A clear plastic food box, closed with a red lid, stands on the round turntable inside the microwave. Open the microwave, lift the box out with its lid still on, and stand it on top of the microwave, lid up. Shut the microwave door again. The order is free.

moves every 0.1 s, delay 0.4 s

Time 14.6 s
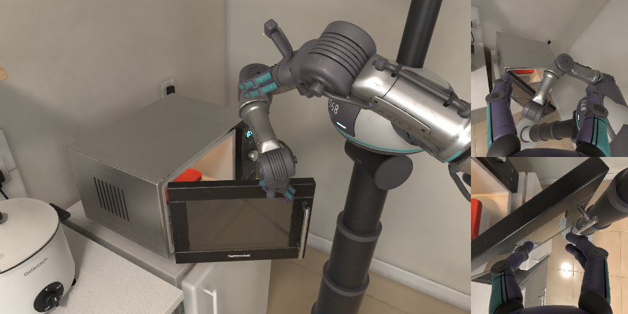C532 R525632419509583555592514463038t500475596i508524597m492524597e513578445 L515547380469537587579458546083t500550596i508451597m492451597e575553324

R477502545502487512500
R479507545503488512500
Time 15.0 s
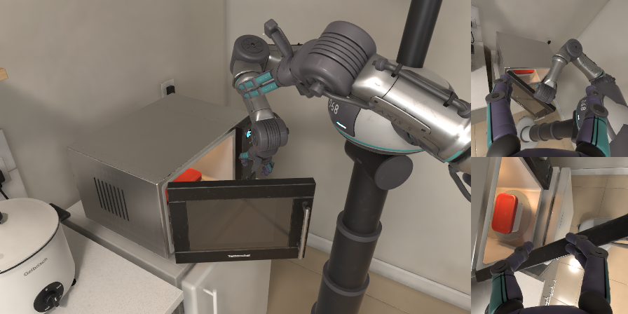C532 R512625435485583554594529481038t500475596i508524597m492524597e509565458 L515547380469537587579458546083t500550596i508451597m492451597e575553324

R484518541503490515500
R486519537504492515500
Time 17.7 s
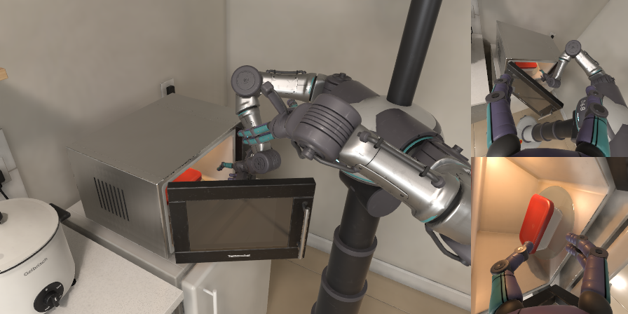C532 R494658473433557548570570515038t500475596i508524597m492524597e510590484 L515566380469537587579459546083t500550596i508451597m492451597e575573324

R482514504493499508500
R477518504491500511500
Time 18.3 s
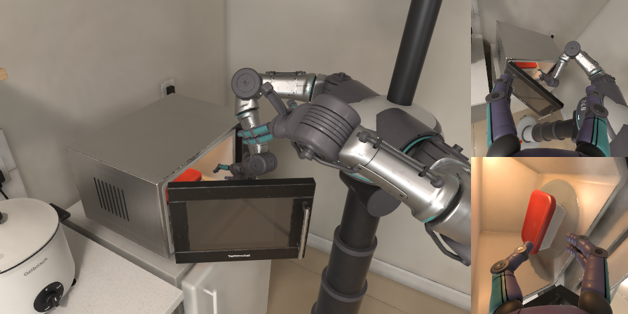C532 R491661474430556544566574512038t500475596i508524597m492524597e510593485 L515567380469537587579459546083t500550596i508451597m492451597e575573324

R484514497493508513500
R487511497494508510500
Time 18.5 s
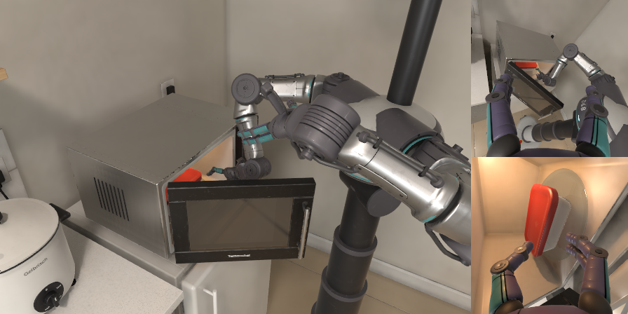C532 R484666475424551541557582505038t500475596i508524597m492524597e511597485 L515567380469537587579459546083t500550596i508451597m492451597e575573324

R490508498496507507500
R494505499498505505500
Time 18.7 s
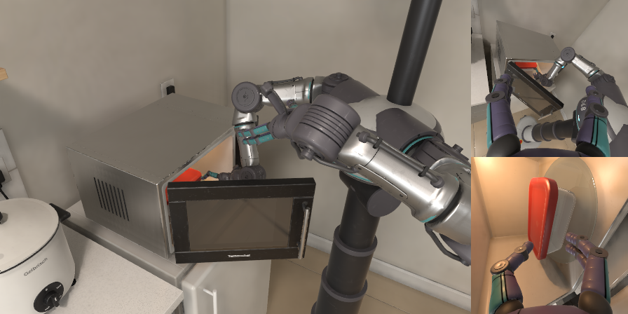C532 R479671475420545540548588497038t500475596i508524597m492524597e511602484 L515567380469537587579459546083t500550596i508451597m492451597e575573324

R497502499499502503500
hold
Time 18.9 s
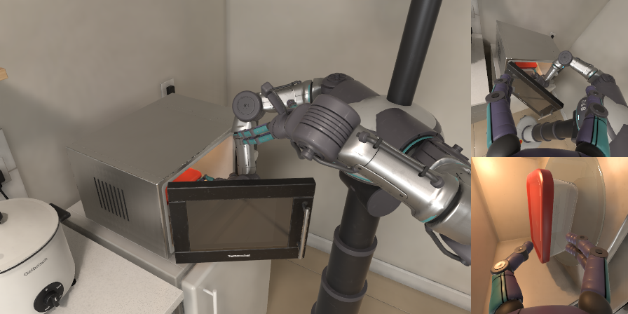C532 R475674474419539543539592489038t500475596i508524597m492524597e512607481 L515567380469537587579459546083t500550596i508451597m492451597e575573324

hold
hold
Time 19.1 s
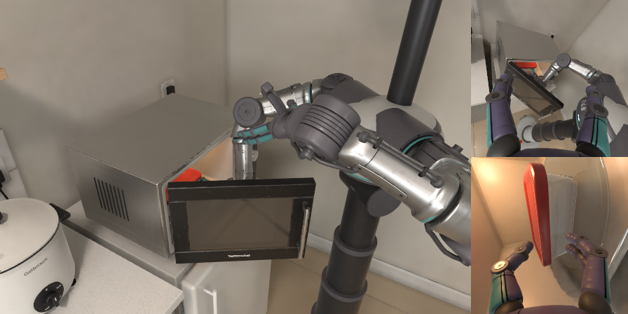C532 R473676473419536546533593484038t500475596i508524597m492524597e512611479 L515567380469537587579459546083t500550596i508451597m492451597e575573324

R494500503
R488501507
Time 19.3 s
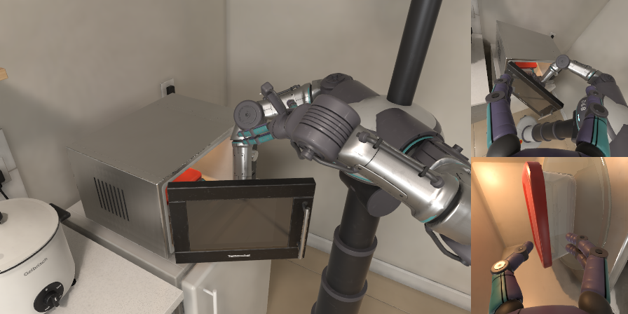C532 R472676473419535547530594482038t500475596i508524597m492524597e513612478 L515567380469537587579459546083t500550596i508451597m492451597e575573324

R484501509
R483501509t500502500i500498500m500498500
R484501508500499500500t500505500i500495500m500495500
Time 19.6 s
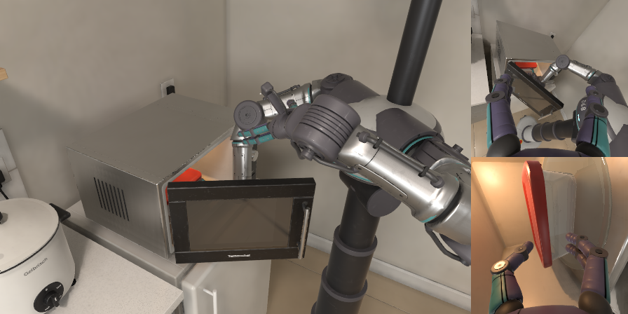C532 R472676473419535547530594482038t500475596i508524597m492524597e513612478 L515567380469537587579459546083t500550596i508451597m492451597e575573324

R488501507
R493501504t500505500i500495500m500495500
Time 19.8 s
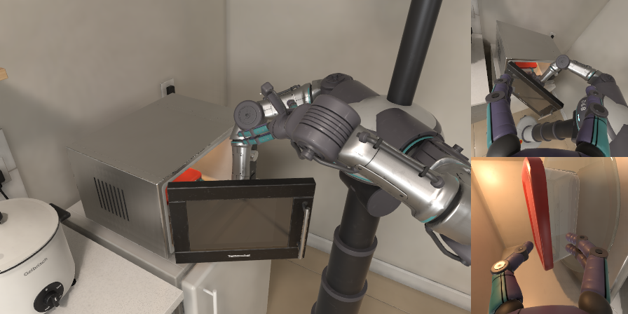C532 R470676474419535547530594482038t500475596i508524597m492524597e513612478 L515567380469537587579459546083t500550596i508451597m492451597e575573324

R498500502t500505500i500495500m500495500
Rt500505500i500495500m500495500
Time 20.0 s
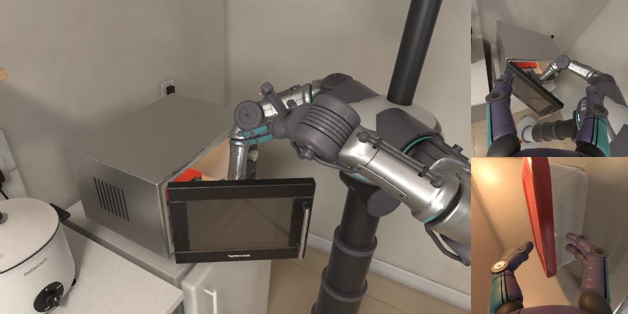C532 R466677476419535547530594482037t500475596i508524597m492524597e513612479 L515567380469537587579459546083t500550596i508451597m492451597e575573324

Rt500505500i500495500m500495500
Rt500504500i500494500m500495500
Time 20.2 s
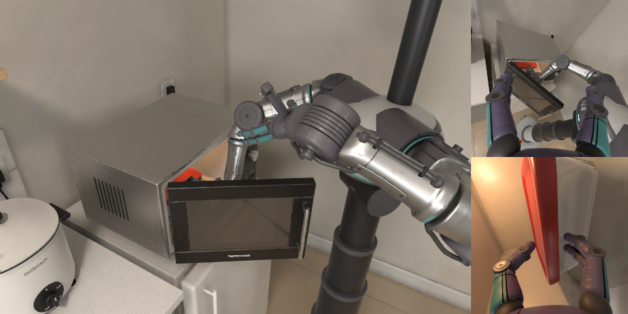C532 R463677478419535547530594483031t500479596i508521597m492521597e513613479 L515567380469537587579458546083t500550596i508451597m492451597e575573324

Rt500504500i500494500m500495500
Rt500504500i500494500m500495500
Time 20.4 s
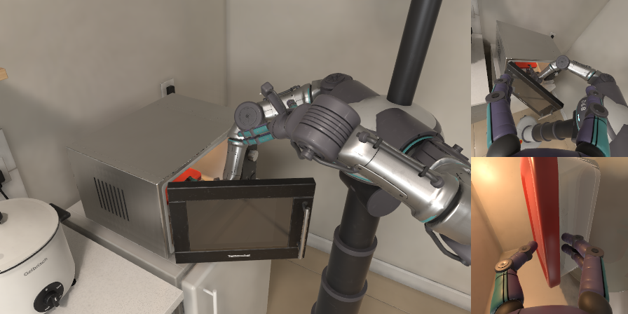C532 R462677478419535546530594483026t500481596i508519597m492518597e513613479 L515567380469537587579459546083t500550596i508451597m492451597e575573324

Rt500499500i500494499m500500499
Rt500508497i500493497m500493497
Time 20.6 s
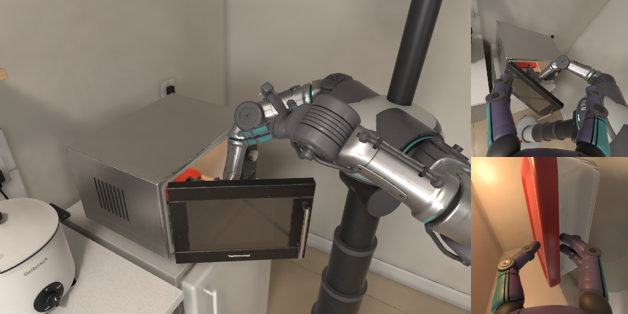C532 R462677478419535546530594483021t500484596i508516597m492516597e513613479 L515567380469537587579459546083t500550596i508451597m492451597e575573324

Rt500522487i500482491m500482491
R500499500t500532475i500474484m500474485
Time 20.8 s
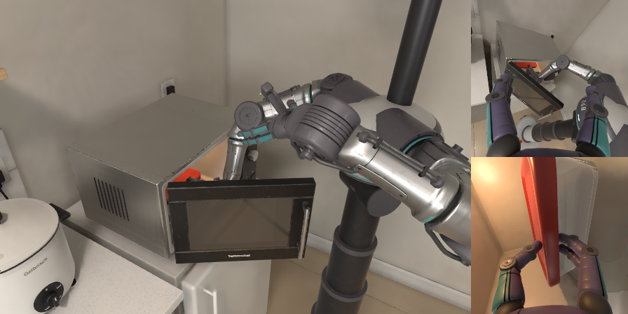C532 R462677478419535547530594483016t500486596i508514597m492513597e513613479 L515567380469537587579458546083t500550596i508451597m492451597e575573324

R501492499501499502500t500532473i500472482m500472483
R502484499501497503500t500531474
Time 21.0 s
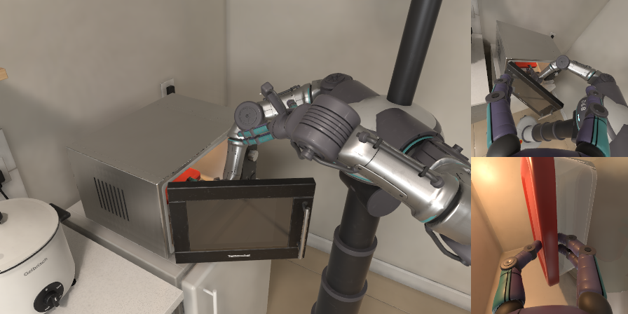C532 R462677478419535547530594483016t500485596i508512598m492513597e513613479 L515567380469537587579459546083t500550596i508451597m492451597e575573324

R504481500501493503500t500530475
R506481501501489502500i500471482
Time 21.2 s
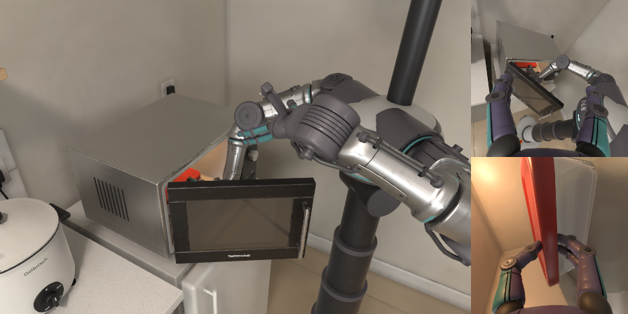C532 R462677478419535547530594483013t500488595i508512597m492512596e513613479 L515567380469537587579458546083t500550596i508451597m492451597e575573324

R508481501501486501500t500530476
R511481500500484500500
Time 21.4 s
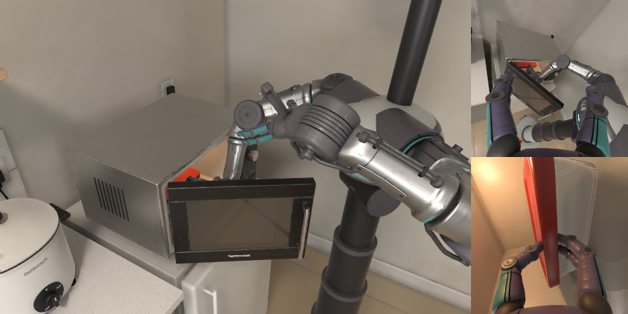C532 R463675478417533546529594484011t500489594i508512597m492512596e513612479 L515567380469537587579458546083t500550596i508451597m492451597e575573324

R515482500500482500500
R518483500500482500500e509483527
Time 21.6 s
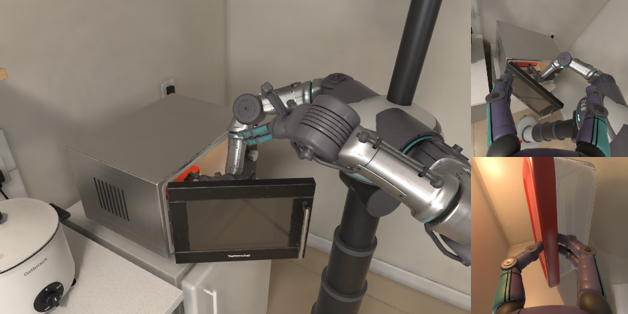C532 R463671478414531541528595486011t500489594i508512597m492512596e512609482 L515567380469537587579458546083t500550596i508451597m492451597e575573324

R521485500500482500500
R524486499500482501500
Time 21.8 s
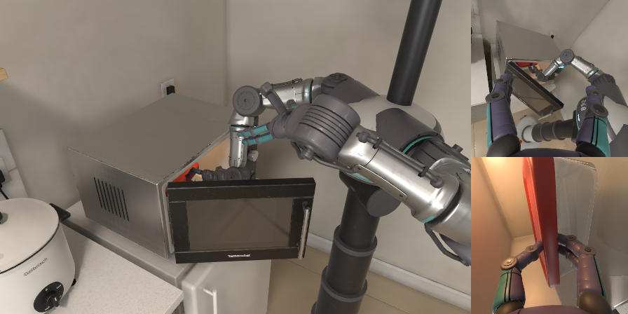C532 R465668478411531534529595489011t500489594i508512597m492512596e512604486 L515567380469537587579458546083t500550596i508451597m492451597e575573324

R529486499500482501500
R532487499500482500500
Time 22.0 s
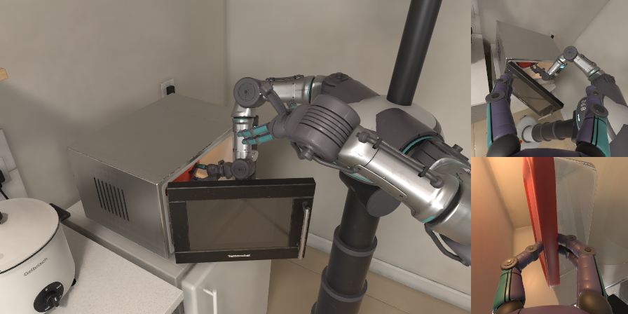C532 R469663478407532518531595494011t500489594i508512597m492512596e513599490 L515567380469537587579458546083t500550596i508451597m492451597e575573324

R535489499500482500500
R539491498500482501500
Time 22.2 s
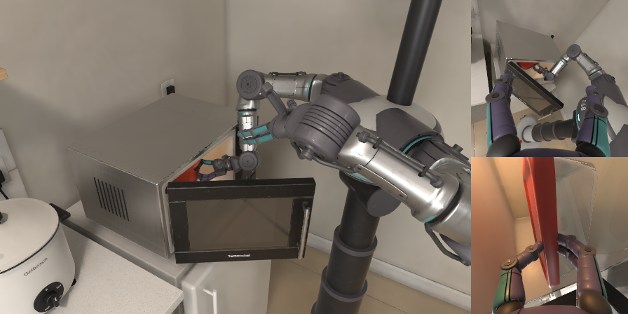C532 R473660478405532506532595498011t500489594i508512597m492512596e515596496 L515567380469537587579459546083t500550596i508451597m492451597e575573324

R544493498500482501500e512495512
R547494499500483500500e509498509 Le501500500
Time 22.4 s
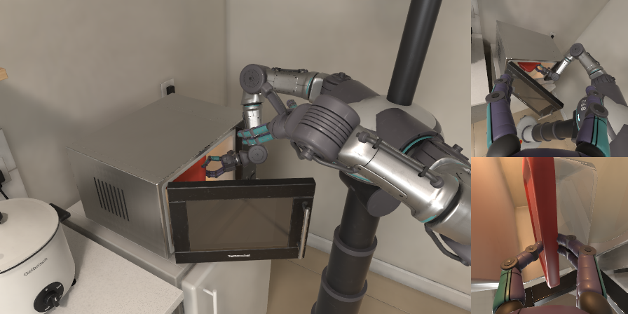C532 R480657477405532493532595502011t500489594i508512597m492512596e518593501 L515567380469537587579458546083t500550596i508451597m492451597e575573324

R549496499499484500500
R550498499499484501500
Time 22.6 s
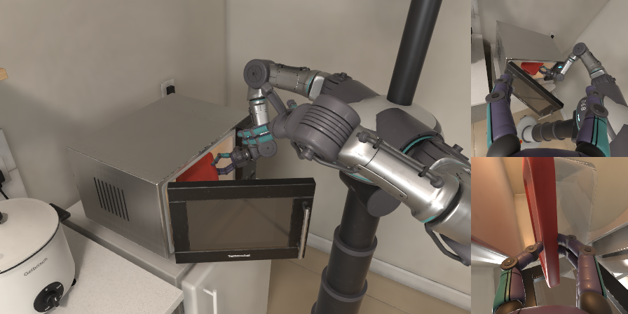C532 R486655477407532484532595505011t500489594i508512597m492512596e521591506 L515567380469537587579458546083t500550596i508451597m492451597e575573324

R549500499500486501500
R545501499500488500500
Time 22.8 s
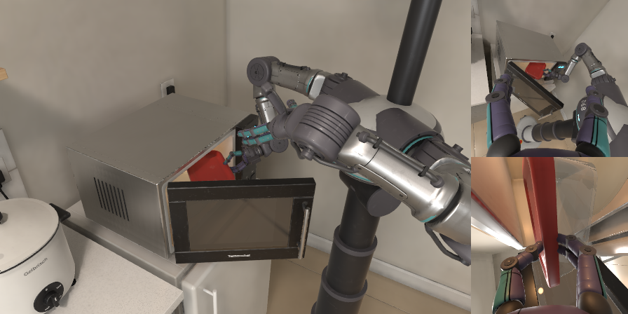C532 R498654477411532468530595511011t500489594i508512597m492512596e523589509 L515567380469537587579458546083t500550596i508451597m492451597e575573324

R534501500500491500500
R522501500500495501500
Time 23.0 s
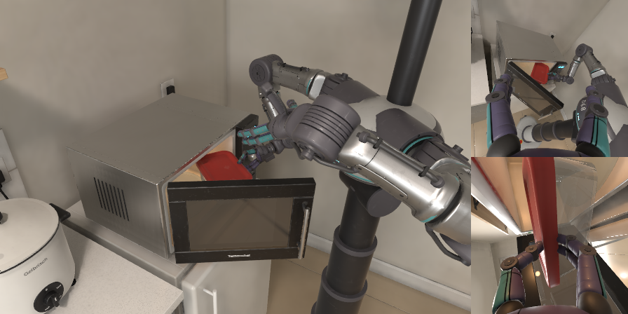C532 R509653477415532458529595513011t500489594i508512597m492512596e525590511 L515567380469537587579459546083t500550596i508451597m492451597e575573324

R511501500500497501500
R504500500
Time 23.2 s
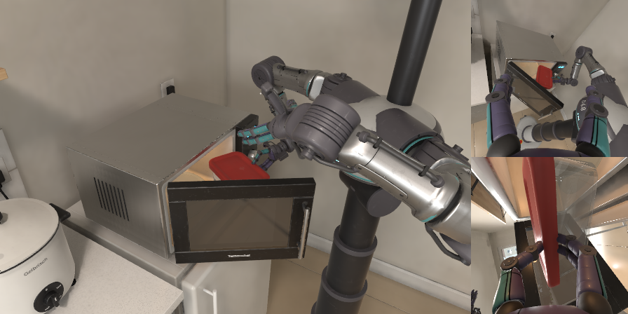C532 R519653477419532450527595516011t500489594i508512597m492512596e527592513 L515567380469537587579459546083t500550596i508451597m492451597e575573324

hold
hold
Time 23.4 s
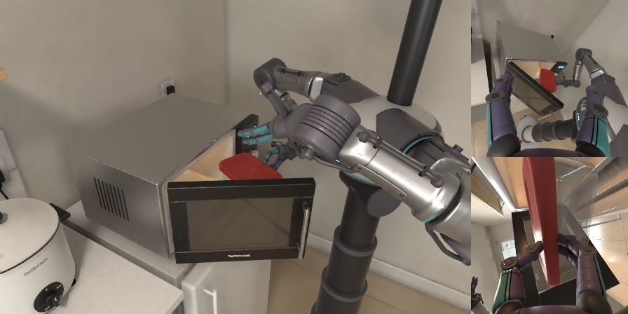C532 R526653477422532445526595518011t500489594i508512597m492512596e529595514 L515567380469537587579459546083t500550596i508451597m492451597e575573324

hold
R500496500i500471481m500472482e499497499 L501496500e500497500
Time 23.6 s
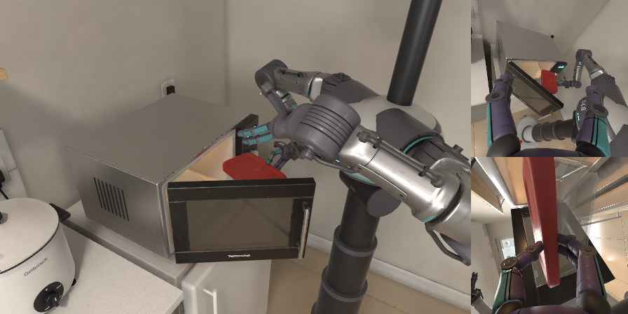C532 R528654477423531444525595518011t500489594i508512597m492512596e530596515 L515567380469537587579459546083t500550596i508451597m492451597e575573324

R500491500e499492499 L500491500e500492500
R500485500e500485500 L500485500e500485500
R500479500e499480500 L500479500e500480500
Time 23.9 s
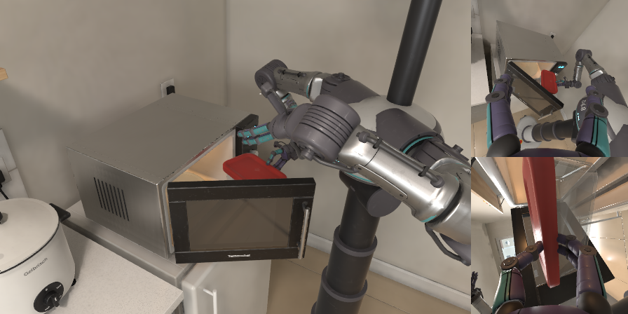C532 R528654477423531444525595519011t500489594i508512597m492511596e530596515 L515567380469537587579459546083t500550596i508451597m492451597e575573324

R500474500e498476498 L501474500e499477501
R500474500e498476499 L501475500e499478501
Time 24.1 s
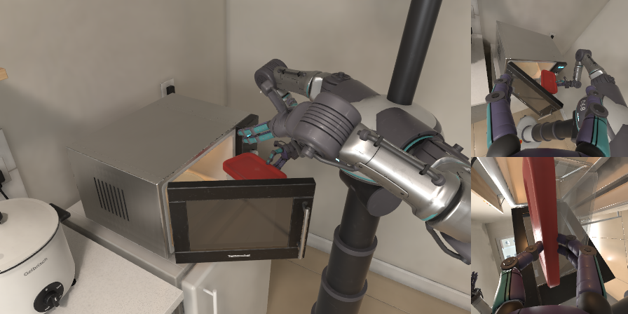C532 R528652477423531444525595519011t500489594i508512597m492511596e529596515 L515566380469537587579458546083t500550596i508451597m492451597e575573324

R500478500e499479500 L500478500e500480500
R500479500e500480500 L500480500e500480500
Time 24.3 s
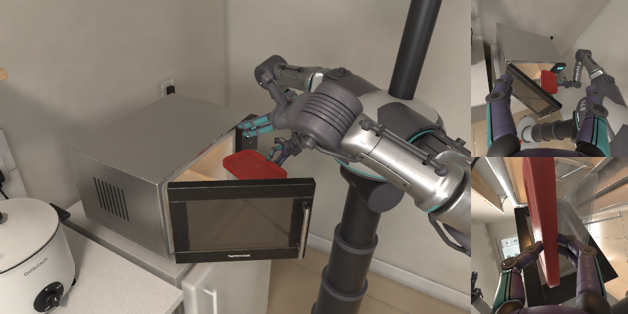C532 R528649477423531444525595519011t500489594i508512597m492511596e529593514 L515562380469537587579459546083t500550596i508451597m492451597e575570324

R501481500e501481501 L500481500e500480500
R501480500e501481500 L501480500e500481500
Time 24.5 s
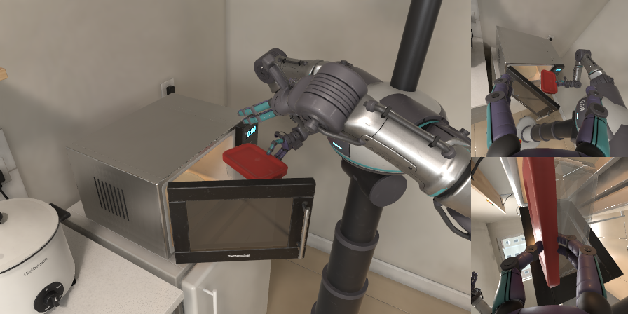C532 R528643477423531444525595519011t500489594i508512597m492511596e529587514 L515556380469537587579459546083t500550596i508451597m492451597e575565324

R500481500e500481500 L501481500e500481500
R500480500e500481500 L500481500e500481500
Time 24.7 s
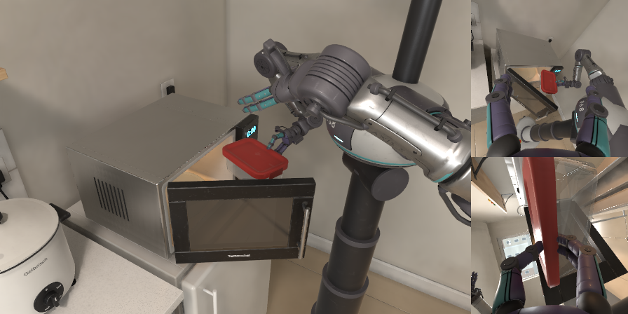C532 R528638477423531444525595519011t500489594i508512597m492511596e528582514 L515551380469537587579459546083t500550596i508451597m492451597e575560325

R500481500e501481500 L500481500e500481500
R500481500e501481500 L500481500e500481500
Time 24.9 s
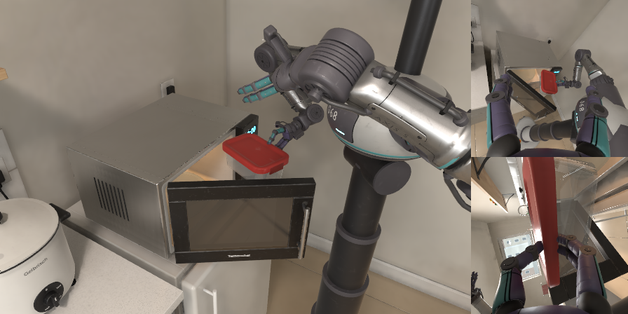C532 R528634477423532444525595519011t500489594i508512597m492511596e529578514 L515547380469537587579458546083t500550596i508451597m492451597e575556325

R500481500t500529477i500471480e501481500 L500481500e500481500
R501480500e500481500 L500480500e500481500
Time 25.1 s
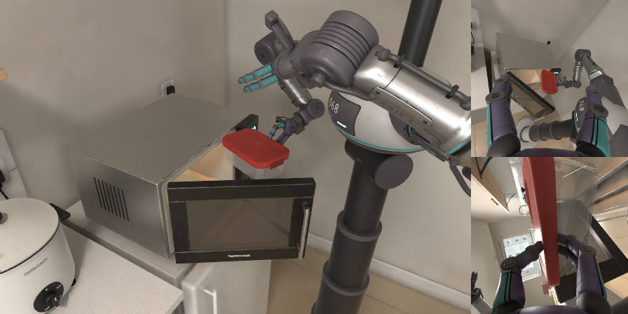C532 R528630477423531444525595519011t500489594i508512597m492511596e529574514 L515543380469537587579458546083t500550596i508451597m492451597e575552325

R501480500e500481500 L501481500e500481500
R500480500e500481500 L501481500e501481500
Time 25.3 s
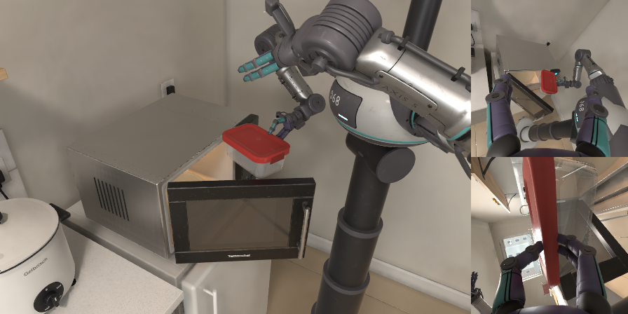C532 R528626477423531444525595519011t500489594i508512597m492511596e529570514 L515539380469537587579459546083t500550596i508451597m492451597e575548325

R500481500e500482500 L500482500e500482500
R500485500e502485501 L500485500e500483499
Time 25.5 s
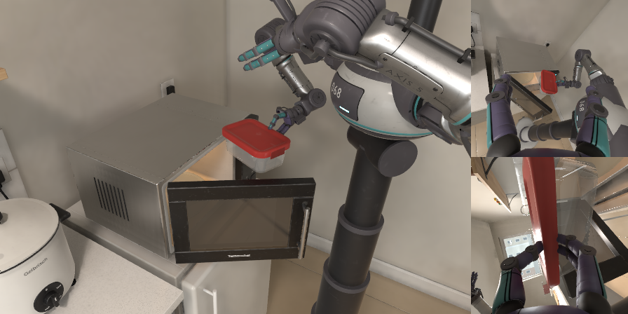C532 R528623477423531444525595519011t500489594i508511597m492511596e529566514 L515536380469537587579459546083t500550596i508451597m492451597e575543325

R500491500e504490503 L500491500e501488498
Re503496502
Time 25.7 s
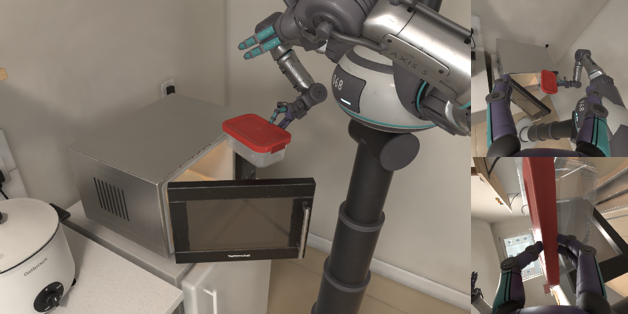C532 R528618477423531444525595519011t500489594i508511596m492511596e529562514 L515531380469537587579458546083t500550596i508451597m492451597e575539325

hold
hold
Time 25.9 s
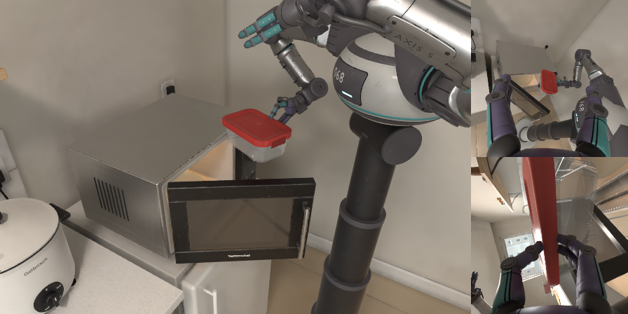C532 R528614477423531444525595518011t500489594i508511596m492511596e528558514 L515528380469537587579459546083t500550596i508451597m492451597e575535325

hold
hold
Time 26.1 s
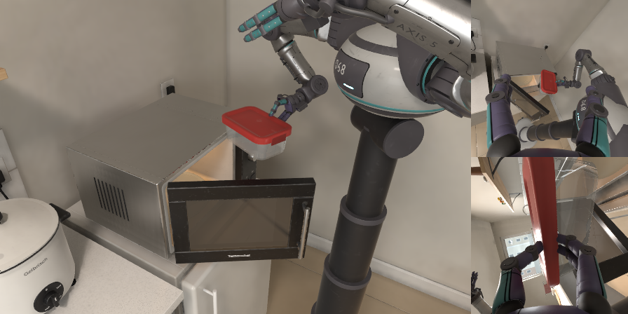C532 R528612477423531444525595519011t500489594i508511596m492511596e529555514 L515526380469537587579458546083t500550596i508451597m492451597e575532324

R493499501499504500500
R484499503499507500500
